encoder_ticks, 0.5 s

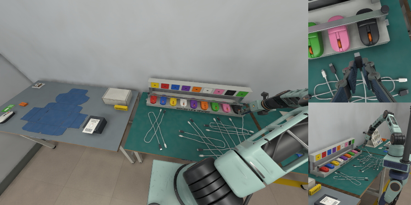R joints 57 56 15 74 6 38 -56, 533 -450 135, 36 1 -93, 3 -100 0, 15. Torso joints 438. Base. Camera -4 146 771, 64 9 -76, 14 -99 0
2702,2685,2223,2893,2117,2478,1406,15,438,0,0,2048

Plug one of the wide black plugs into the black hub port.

2587,2654,2194,2839,2121,2518,1542,0,438,0,0,2048
